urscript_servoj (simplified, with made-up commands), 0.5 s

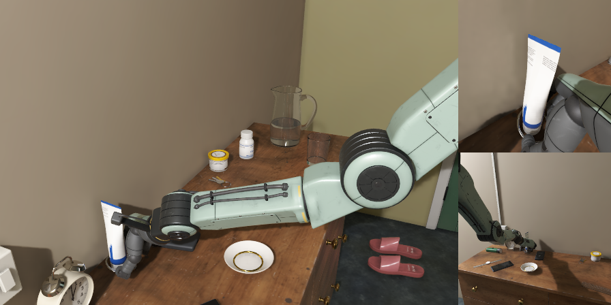R joints -11 32 42 -38 -39 99, 814 88 17, 41 29 -87, 58 -82 0, 36, tips 22 19 135, 21 94 135, 8 53 78, -13 50 70. Torso joints 764. Camera 309 627 612, 37 -83 -42, -91 -41 0
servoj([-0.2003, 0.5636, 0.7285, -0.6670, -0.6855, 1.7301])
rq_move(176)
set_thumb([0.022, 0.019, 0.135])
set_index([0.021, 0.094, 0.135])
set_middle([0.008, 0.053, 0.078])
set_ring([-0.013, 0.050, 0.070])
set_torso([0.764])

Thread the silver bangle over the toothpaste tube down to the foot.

servoj([-0.2008, 0.5903, 0.6434, -0.7153, -0.6425, 1.7915])
rq_move(194)
set_thumb([0.021, 0.024, 0.133])
set_index([0.022, 0.088, 0.134])
set_ring([-0.013, 0.051, 0.070])
